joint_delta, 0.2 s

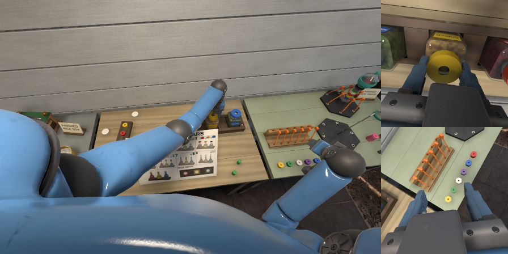R joints 30 -1 138 0 -94 1, 446 -429 316, 58 -34 -74, -52 -86 -1, 68. L joints -20 43 45 0 -89 -144, 635 12 134, 0 0 -100, -28 96 0, 58. Torso joints 828. Base. Camera 95 15 887, 49 12 -86, 24 -97 0

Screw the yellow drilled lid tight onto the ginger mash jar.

R499499503499499501501 L502494511497500399494 B500500500
